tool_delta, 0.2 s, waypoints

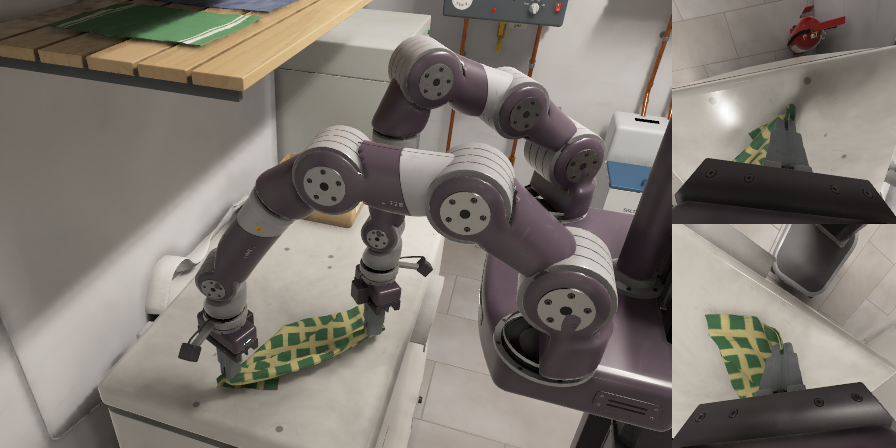R 88 746 791, -2 100 -1, 40 0 -92, 3. L -167 744 680, -3 100 8, -77 -8 63, 2. Base. Camera 812, 1 54 84, 100 -2 0

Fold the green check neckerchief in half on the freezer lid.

R502469480500501485502 L500495480498500499498 B500500500
